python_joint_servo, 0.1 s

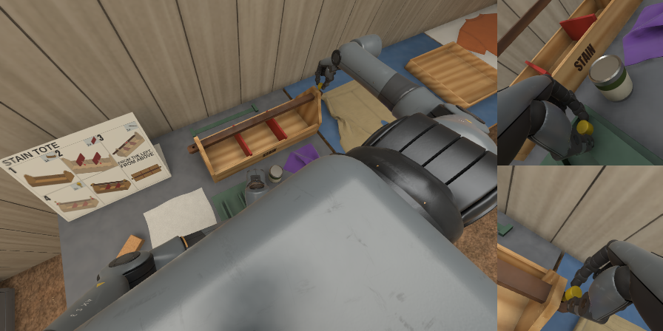R joints -10 62 6 80 63 -47 1, 459 -661 224, -5 1 -100, 96 -26 -5, 5, tips 17 31 124, 25 61 125, 6 45 63, -14 42 57. L joints 30 -4 -101 68 -10 -57 87, 302 -230 53, 0 -1 -100, -85 52 0, 10, tips 17 -28 124, 25 -65 126, 6 -44 75, -13 -40 67. Torso joints 879. Base. Head -36 64. Camera 100 -36 813, 35 -26 -90, -58 -81 0
right.servo_j([-0.166, 1.081, 0.101, 1.390, 1.095, -0.826, 0.011])
right.gripper.move(0.005)
right.move_thumb(0.017, 0.031, 0.124)
right.move_index(0.025, 0.061, 0.125)
right.move_middle(0.006, 0.045, 0.063)
right.move_ring(-0.014, 0.042, 0.057)
left.servo_j([0.528, -0.063, -1.755, 1.179, -0.171, -0.990, 1.519])
left.gripper.move(0.010)
left.move_thumb(0.017, -0.028, 0.124)
left.move_index(0.025, -0.065, 0.126)
left.move_middle(0.006, -0.044, 0.075)
left.move_ring(-0.013, -0.040, 0.067)
torso.move(0.879)
base.move(0.000, 0.000, 0.000)
head.move(-0.625, 1.119)

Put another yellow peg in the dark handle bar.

right.servo_j([-0.154, 1.077, 0.094, 1.374, 1.097, -0.821, 0.001])
right.gripper.move(0.000)
right.move_thumb(0.020, 0.043, 0.121)
right.move_index(0.024, 0.049, 0.121)
right.move_ring(-0.013, 0.042, 0.057)
left.servo_j([0.527, -0.065, -1.758, 1.173, -0.167, -0.990, 1.517])
left.gripper.move(0.000)
left.move_thumb(0.017, -0.034, 0.124)
left.move_index(0.024, -0.056, 0.125)
